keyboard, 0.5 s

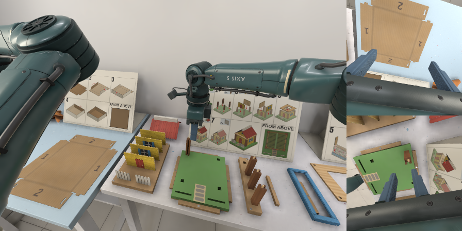R 74 322 394, 0 100 0, 23 0 97, 31. L -454 235 381, 0 100 0, -98 0 22, 110. Base. Camera 462, 0 53 85, 100 0 0

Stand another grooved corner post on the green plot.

R> d84 f5 s89
